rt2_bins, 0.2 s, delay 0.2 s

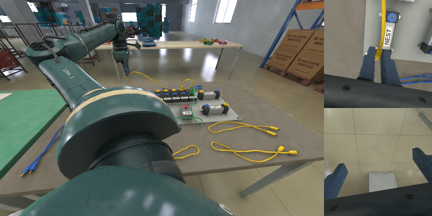R 335 -471 266, 34 0 -94, 0 100 0, 110. L 107 707 187, 4 -1 -100, -38 -92 -1, 11. Base. Head 68 39. Camera 62 79 420, 29 72 -63, 93 -38 0

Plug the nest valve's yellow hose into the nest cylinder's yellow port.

0 128 128 128 128 128 128 0 109 121 126 118 102 129 255 128 128 128 128 128
